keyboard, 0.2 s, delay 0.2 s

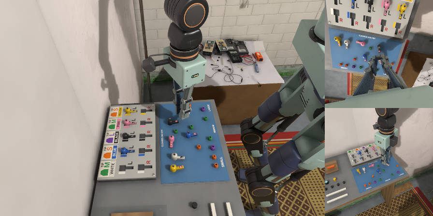R 37 461 440, 0 100 1, -46 -1 89, 14. Base. Camera 514, -3 72 70, 100 4 0

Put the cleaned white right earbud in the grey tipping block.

> a33 r3 s46 e8 x4
